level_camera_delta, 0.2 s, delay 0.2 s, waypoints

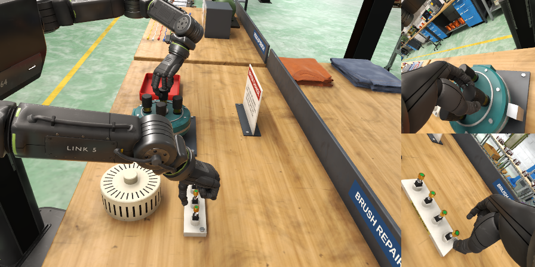R 27 462 441, 0 100 0, 91 0 42, 30, tips 13 10 105, 12 69 105, 5 37 62, -9 33 56, -18 33 50. L -88 420 843, 0 100 0, 62 0 78, 27, tips 13 -19 105, 20 -58 106, 5 -58 105, -9 -34 56, -18 -33 50. Base. Camera 1435, 4 56 83, 100 -7 0

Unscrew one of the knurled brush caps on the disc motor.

R499499500500501500501t499499500i500501500m500500500r500500500l500500500 L501498500500510500482t502474490i498513496m499511495r500500497l501499497 B500500500
